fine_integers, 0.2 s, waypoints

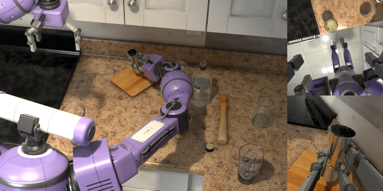R 864 -154 129, 58 75 -33, 81 -52 27, 28. L 413 11 551, 0 0 -100, 0 -100 0, 128. Camera -739 -474 1521, 70 12 -70, 16 -99 -1
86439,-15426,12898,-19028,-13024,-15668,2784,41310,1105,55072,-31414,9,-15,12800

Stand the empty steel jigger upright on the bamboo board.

87262,-15863,11098,-19647,-11125,-14875,1848,41302,1111,55067,-31419,11,-2,12800
